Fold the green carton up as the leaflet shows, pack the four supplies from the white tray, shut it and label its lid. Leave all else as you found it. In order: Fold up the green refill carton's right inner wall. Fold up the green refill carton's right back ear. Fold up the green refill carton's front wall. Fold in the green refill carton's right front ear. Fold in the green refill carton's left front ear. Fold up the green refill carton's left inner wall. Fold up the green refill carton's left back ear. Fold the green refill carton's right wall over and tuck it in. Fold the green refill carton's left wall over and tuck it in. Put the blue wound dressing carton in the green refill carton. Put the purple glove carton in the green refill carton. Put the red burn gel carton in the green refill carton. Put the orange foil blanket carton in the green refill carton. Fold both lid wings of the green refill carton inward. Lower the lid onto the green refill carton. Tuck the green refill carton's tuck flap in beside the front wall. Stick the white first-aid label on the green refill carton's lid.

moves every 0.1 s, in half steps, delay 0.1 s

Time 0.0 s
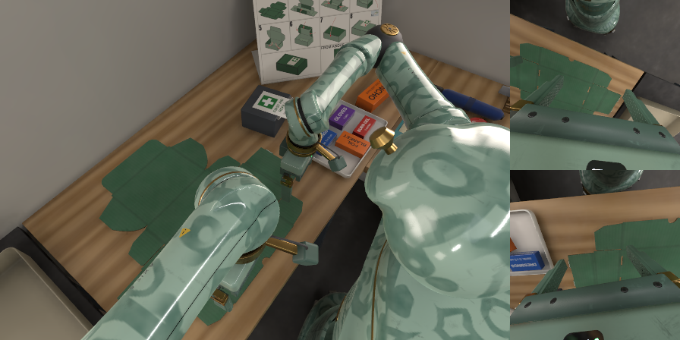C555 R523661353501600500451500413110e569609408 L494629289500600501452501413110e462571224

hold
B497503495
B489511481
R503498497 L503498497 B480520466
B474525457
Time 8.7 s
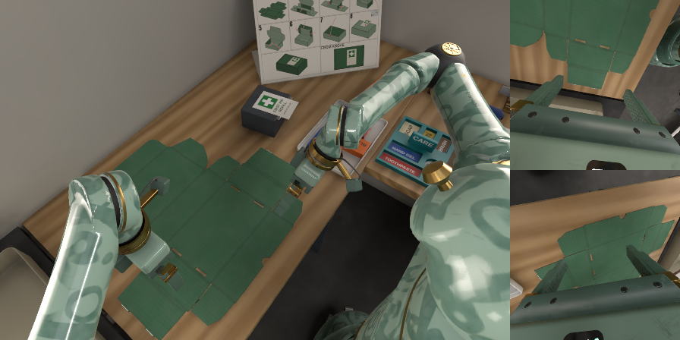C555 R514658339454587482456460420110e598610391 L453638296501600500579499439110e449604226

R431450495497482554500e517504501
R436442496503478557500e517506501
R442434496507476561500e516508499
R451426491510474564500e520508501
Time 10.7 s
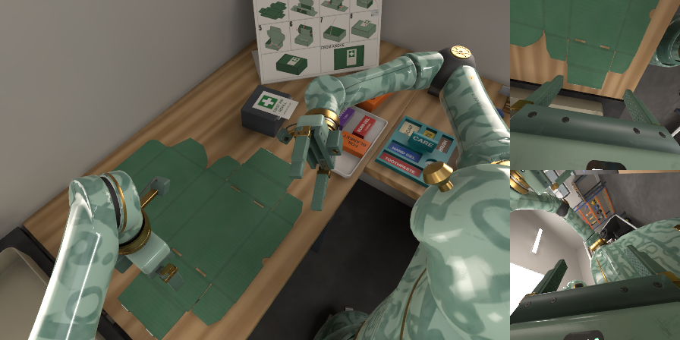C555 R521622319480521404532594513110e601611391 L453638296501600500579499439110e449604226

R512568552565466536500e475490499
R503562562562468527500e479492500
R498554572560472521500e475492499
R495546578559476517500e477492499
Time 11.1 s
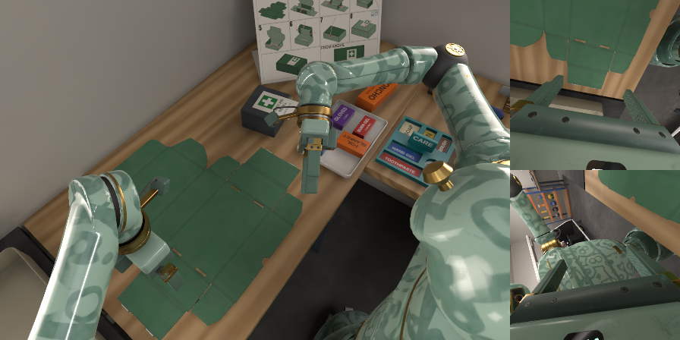C555 R523634328491555417504584554110e598610391 L453638296501600500579500439110e449604226

R492536583556480511500e480492499
R490526584553484508500e479490498
R491516582548488505500e482492498
R491508579544492503500e482494498
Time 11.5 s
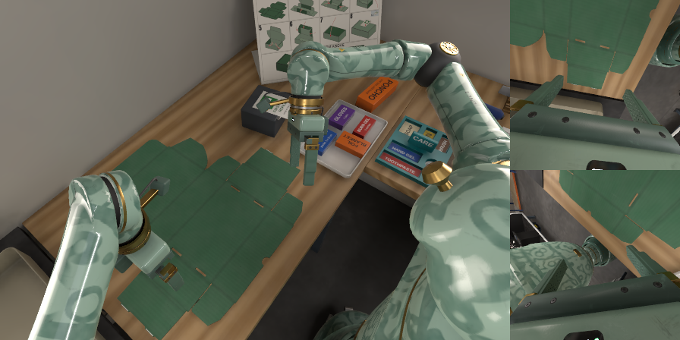C555 R521643348496585447486552584110e593608391 L453638296501600500579499439110e449604226

R491504576541494501500e482494498
R492498572537498499500e485494498
R494492565534500499500e487492498
R496490558528500498500e487494498
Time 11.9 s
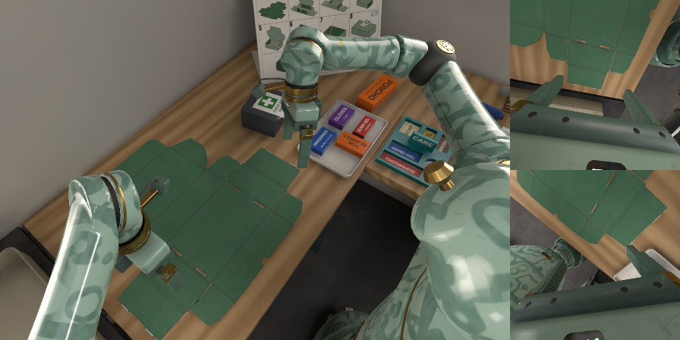C555 R520644363498595470482529594110e591608390 L453638296501600500579499439110e449604226

R496488549526502498500e487496498
R498488542523504498500e487494498
R498486537520504498500e490494498
R499488531514504498500e490496498
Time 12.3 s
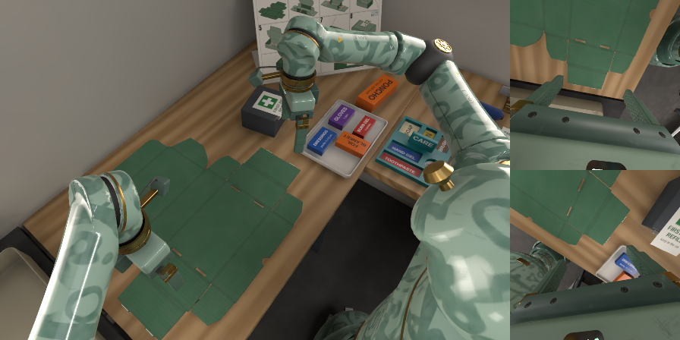C555 R519642375499600490484509598110e588606390 L453638296501600500579499439110e449604226

R499490525511502498500e494502500
R501492518510502499500e494500500
R499492514507502499500e497500500
R501494507506502500500
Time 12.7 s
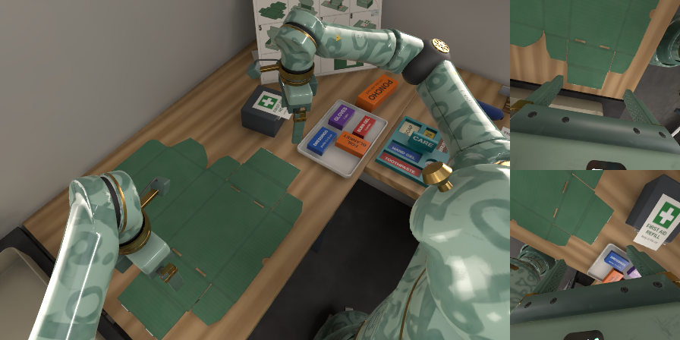C555 R519640380500600498486502599110e587606390 L453638296501600500579499439110e449604226

R501498501
hold
hold
hold
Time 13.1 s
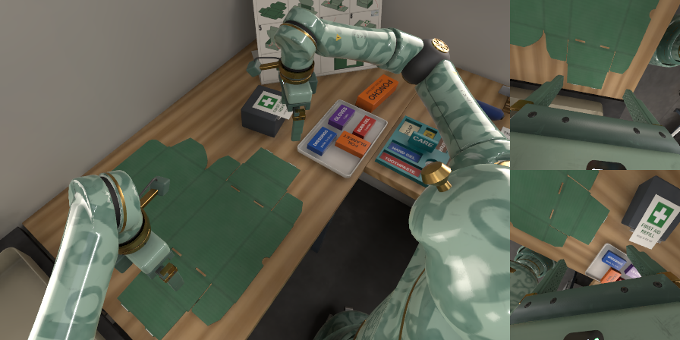C555 R519639381500600500487500599110e587606390 L453638296501600500579499439110e449604226

hold
hold
R501498499
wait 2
R500522508500500500460 L509518543513500491486
R498548515500500500460 L520538587528500480500
R498562518500500500460 L525550605534500475500
R498562515500500500460 L526552603537500475500
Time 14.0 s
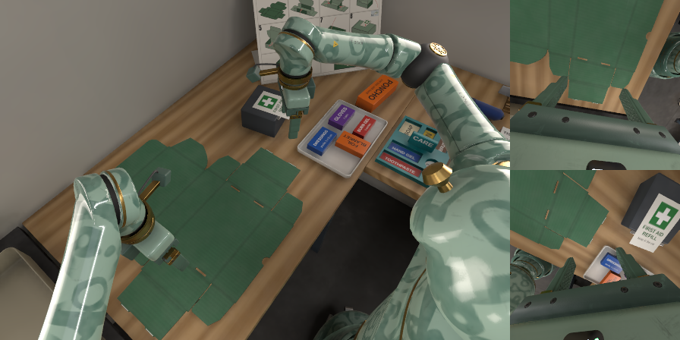C555 R518648383500600500487500599067e588611390 L456645310512598515579499439096e449614233

R499560511500500500460 L528556596537500475500
R499560511500500500462 L530562589537500475500
R499562511 L529572582534498475500
R500562508 L530576575532498476500e534600520
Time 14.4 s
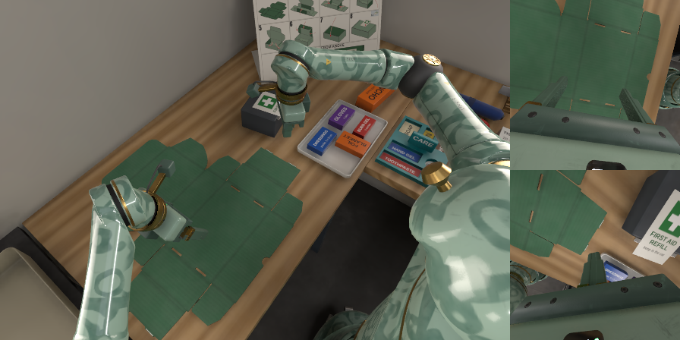C555 R518661386500600500487500599000e589618391 L461658329530588538579500439096e453632240

R501560507 L532582568528500480500
R501556507 L530580557520500487500
R501536504 L520550533513500494500
L508518512
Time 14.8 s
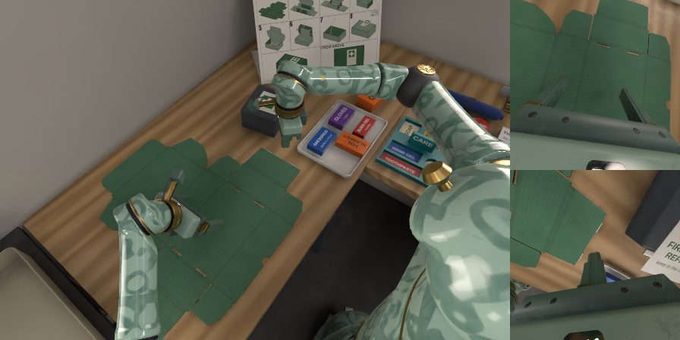C555 R518672387500600500487500599000e590623390 L466672340539578550579500439096e459645243

hold
hold
R500528500503500497500 L504514504
R497554500506500495500 L507528507
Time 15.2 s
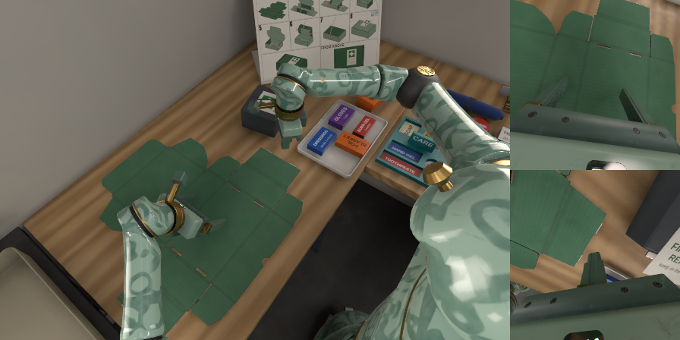C555 R518673387500600500487500599000e590624390 L466673341539577551579501439096e460647244

R499552499 L510536508
R499532499 L508532506
R496516496 L507532505
R493508493 L507532505497500500500
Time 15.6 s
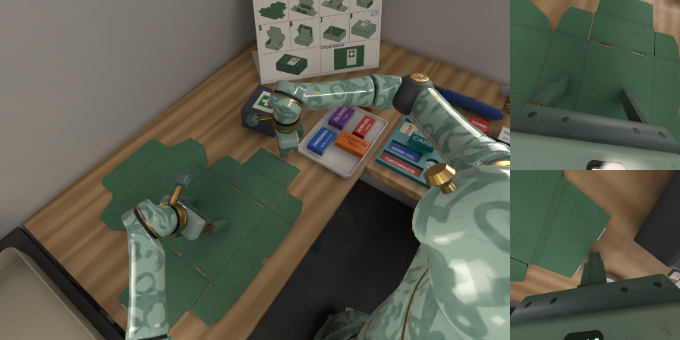C555 R518682387502600503487497599000e588628389 L467676342539576552579500439096e461649245

R492506491
R491504490
R490496492
R490484492
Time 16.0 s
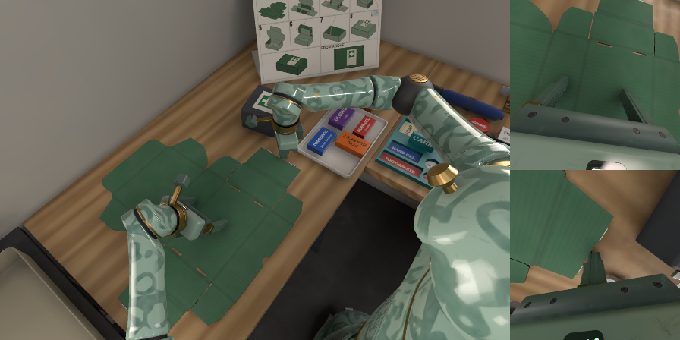C555 R517682386503600503487497599000e587628389 L467676342539576552579500439096e461649245

R488470490496500504500
R487462485493500507500
R482458481
R478458476
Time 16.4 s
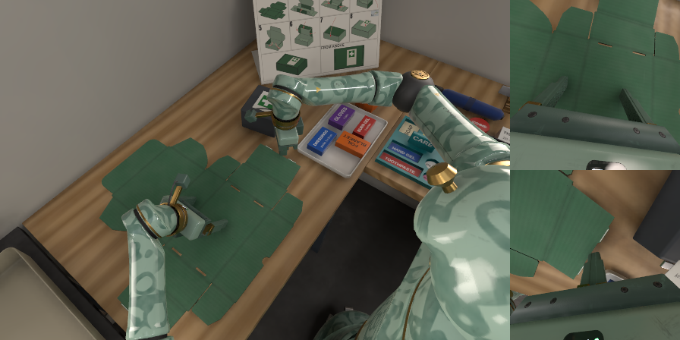C555 R516675384501600501488499599000e587625390 L467676342539576552579500439096e461649245

R472462466e472492496
R462464461
R446458479
R426456505
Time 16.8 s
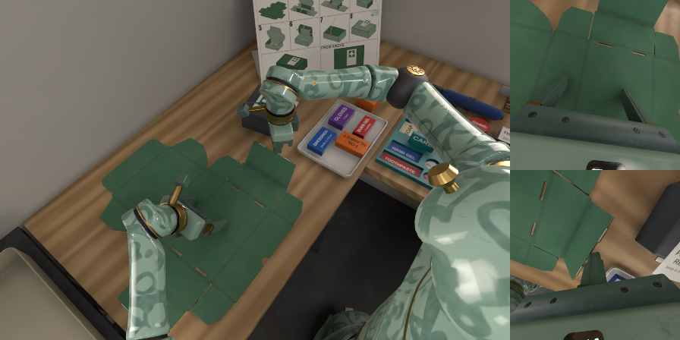C555 R509665379501600501487499599000e579621388 L467676342539576552579500439096e461649245

R410476526
R404514531
R418556526
R441578516
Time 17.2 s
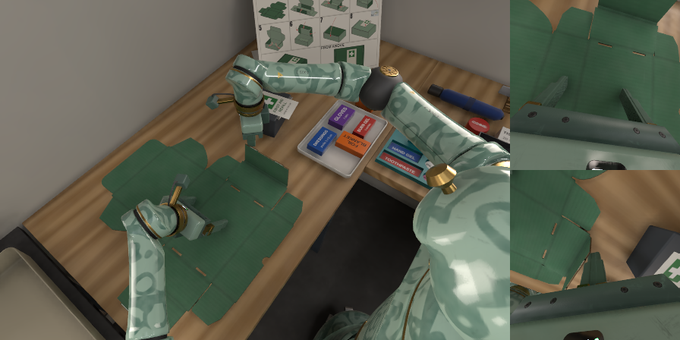C555 R491667384501600500487500599000e562619382 L467676342540576552579500439096e461649245

R470556509
R490522504
hold
hold
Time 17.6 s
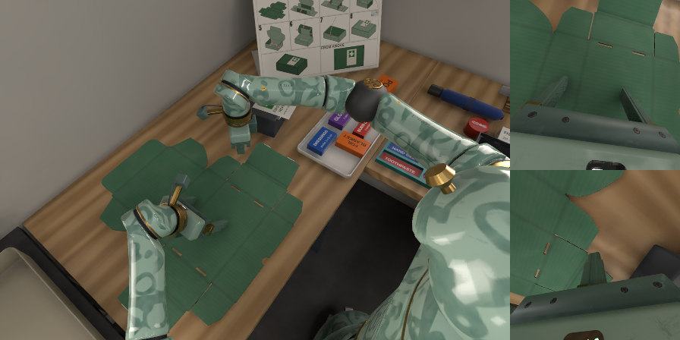C555 R487674385500600501487500599000e559623380 L467676342540576552579500439096e461649245

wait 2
R498504504
R497506506
R497504506
hold
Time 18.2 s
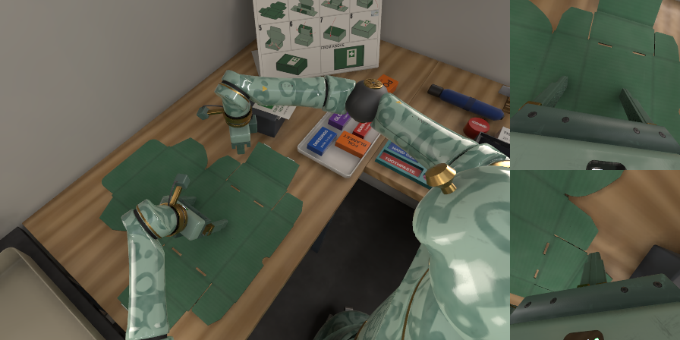C555 R487674385500600501487499599000e559623380 L467676342540576552579500439096e461649245

hold
R498506504
R500524506503500497500
R500542508504500496500
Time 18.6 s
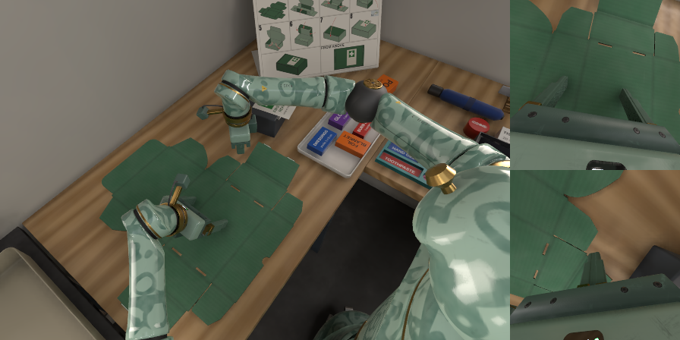C555 R487674385500600501487499599000e559623380 L467676342540576552579500439096e461649245

R500542506
R499532501501500499500
R496516498
R493506495
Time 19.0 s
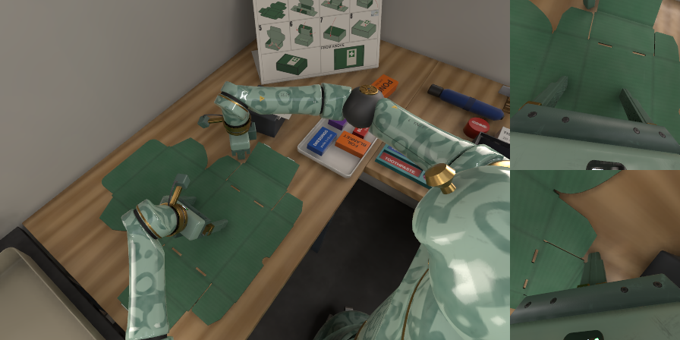C555 R487682386502600503487497599000e558627378 L467676342539576552579500439096e461649245

R490506492
R489504491
R492496494
R493484495
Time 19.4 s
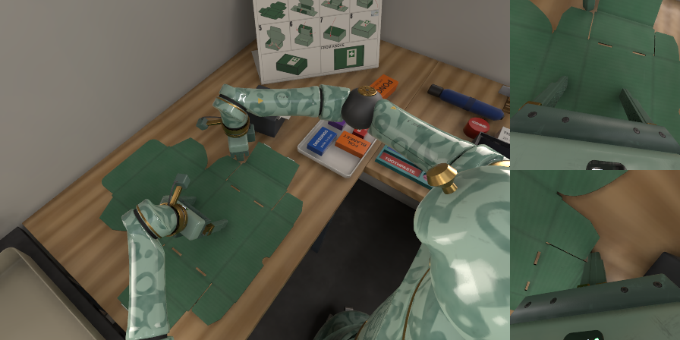C555 R486682385503600504487497599000e557626378 L467676342539576552579500439096e461649245

R490468492494500503500
R486458488491498505500
R484458482e494488497
R478460476
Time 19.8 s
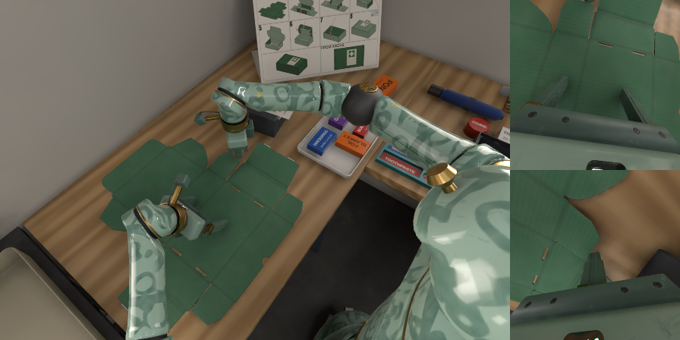C555 R486676384502600501487499599000e556623378 L467676342539576552579500439096e461649245

R471466465
R462472456496500501500
R454490444490500507500
R454502444484500512500
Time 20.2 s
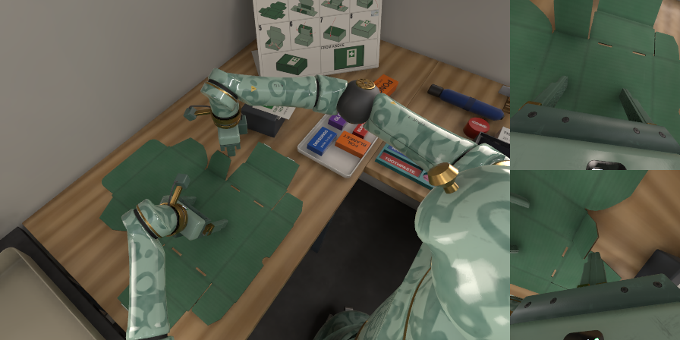C555 R480668377501600500487500599000e552620375 L467676342539576552579500439096e461649245

R460510450476500519500
R464518457472500523500
R468528465469500523500
R476536473469500523500
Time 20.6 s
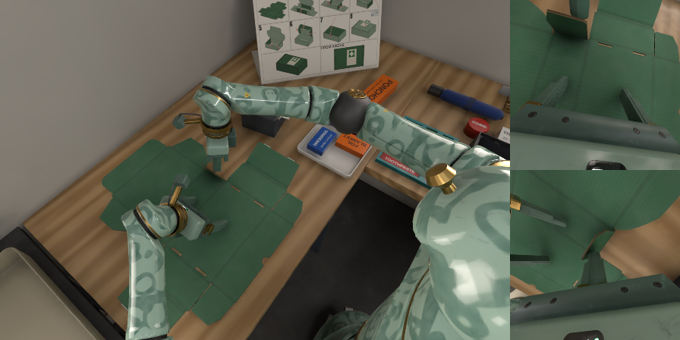C555 R472669366489598485486514598000e549625372 L467676342540576552579500439096e461649245

R484544482469500523500
R489544491472500523500
R494530500481500515500
R500504503
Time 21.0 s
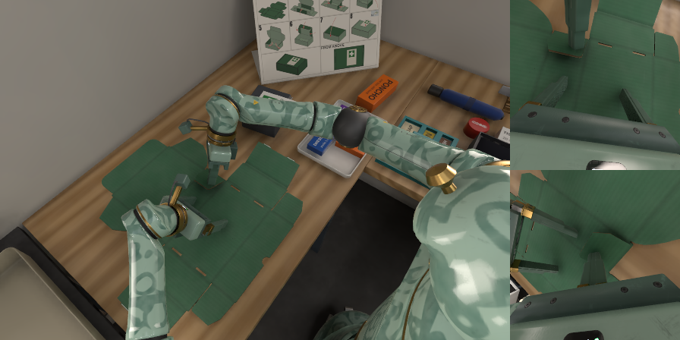C555 R468678361472588463482533592000e554639372 L467676342540576552579500439096e461649245

R506458503
R514418501e508470517
R536414483501496501500
R558438463503490503500
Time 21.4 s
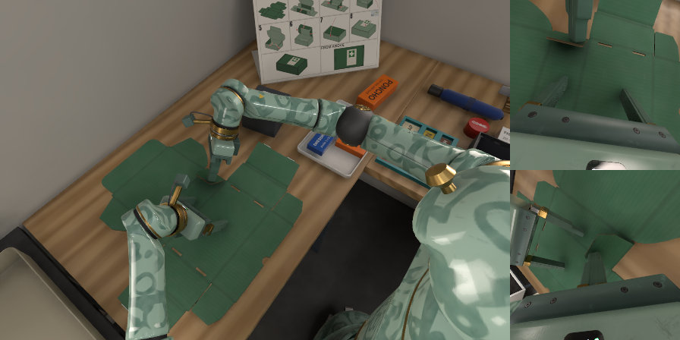C555 R470667360471587461481534592000e557635376 L467676342540576552579500439096e461649245

R572470451507480507500
R578492443509470513500
R581504440511466515500
R579506441511466512500
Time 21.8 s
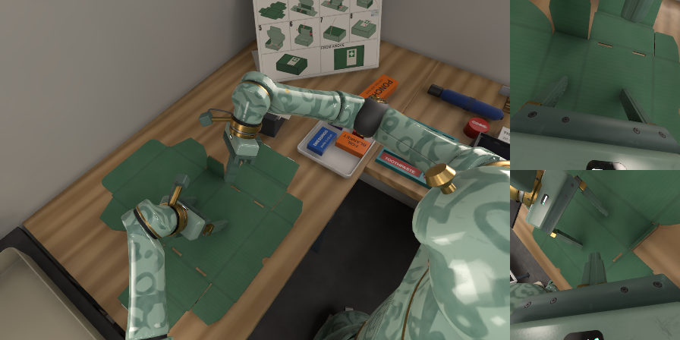C555 R483660350470588462467528590000e567637381 L467676342540576552579500439096e461649245

R567506449517468504500
R557506456524472494500
R551506459527474489500e487474504
R553506460529474487500
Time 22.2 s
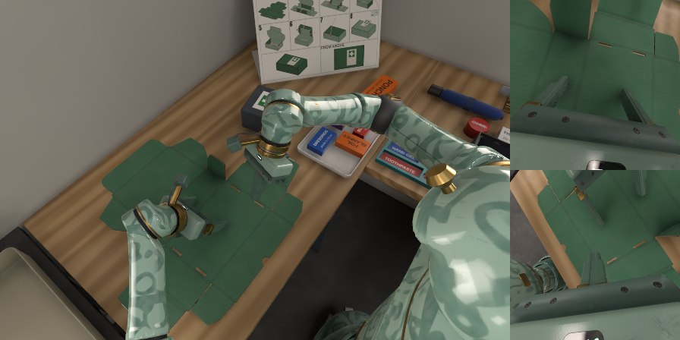C555 R498661339475591468447515583000e574636384 L467676342540576552579500439096e461649245

R553508460528474486500
R550510463526474487500
R546520464525474486500
R541532465523476484500
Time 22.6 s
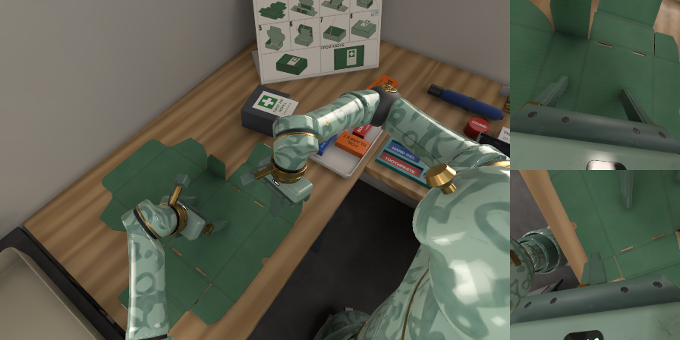C555 R510662330487598484433503574000e569630384 L467676342540576552579500439096e461649245

R530552470519478485500
R519562477516482488500
R510544488509490492500
hold
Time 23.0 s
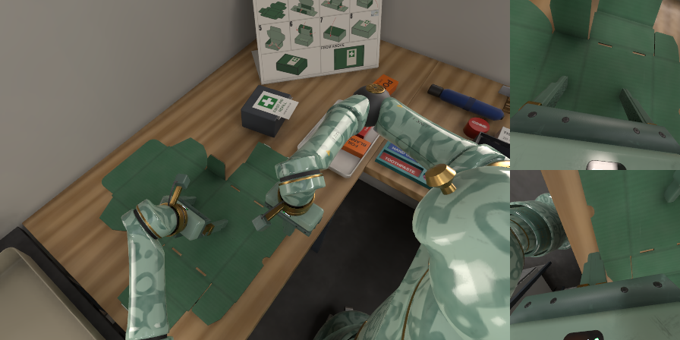C555 R517673323500600499421500561000e560628380 L467676342540576552579500439096e461649245

hold
hold
R500526500497500497500
R502548496495500494500e506538495
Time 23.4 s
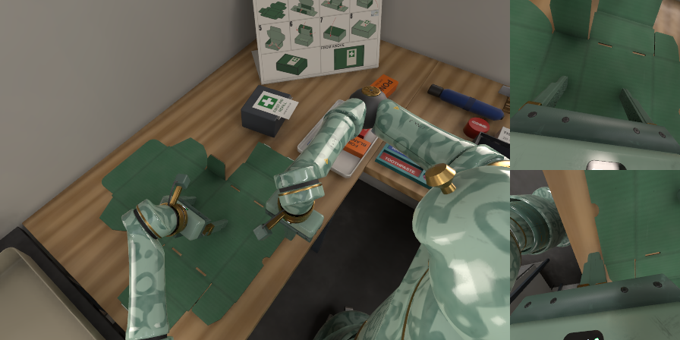C555 R517674322500600500421500561000e560628380 L467676342540576552579500439096e461649245

R501546499
R497530503
R493516507
R490508509
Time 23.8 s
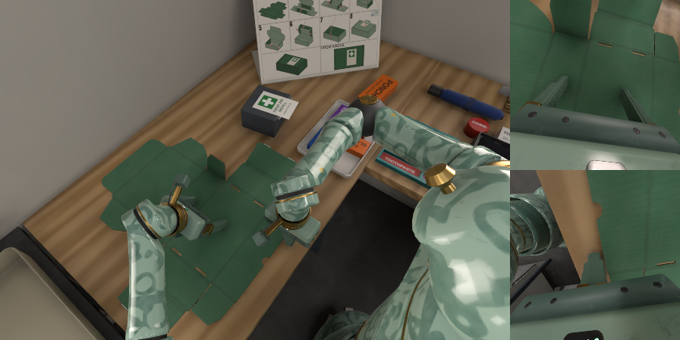C555 R518682322503600498421504561000e561634379 L467676342539576552579500439096e461649245

R487508512
R485506513
R487498512
R488488511
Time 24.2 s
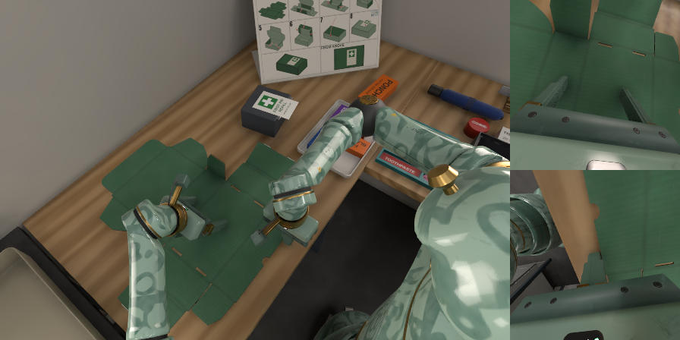C555 R516682323503600497421504561000e561634379 L467676342540576552579500439096e461649245

R488472511503500506500
R485464513505500509500
R479460516
R475460520
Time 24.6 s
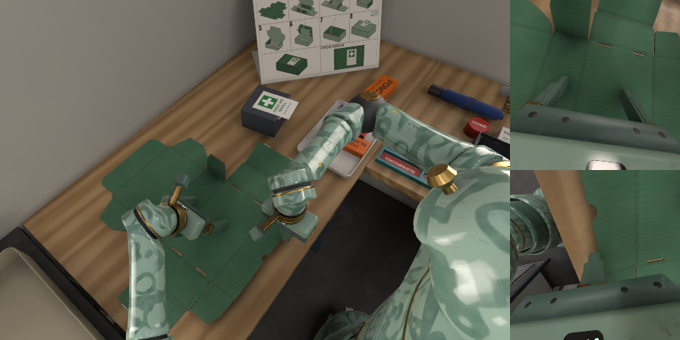C555 R515676323502600499421502561000e560629379 L467676342539576552579500439096e461649245

R465462527497500508500
R457466533492500512500
R447478543485500516500
R438494548479502522500e536530513
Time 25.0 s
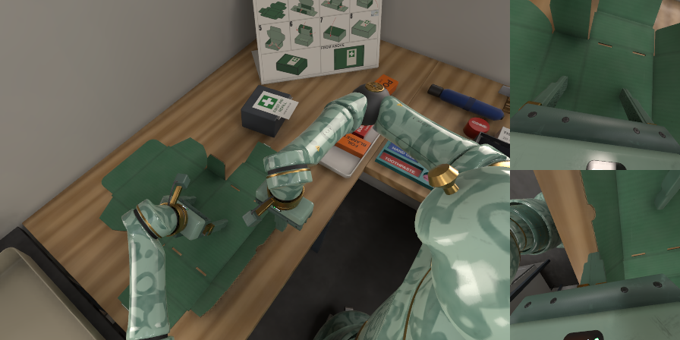C555 R510667328498600494420502560000e563626381 L467676342539576552580500439096e461649245

R438512548475502523500
R446516544475500523500
R454522539475500523500
R460528534476500522500
